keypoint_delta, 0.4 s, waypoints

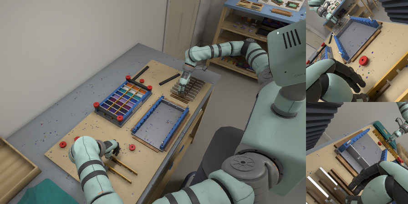R 199 727 761, 0 100 0, -53 0 -85, 10, tips 13 28 105, 20 51 105, 6 51 106. L -127 728 369, 0 100 0, -54 0 -84, 10, tips 12 -28 104, 20 -51 105, 5 -51 105. Base. Camera 784, 4 73 68, 100 -5 0

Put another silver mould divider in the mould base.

R500513499499501501498500501t500500500i500500500m500500500 L500500500498500496503500504t500501500i500500500m500500500 B500500500
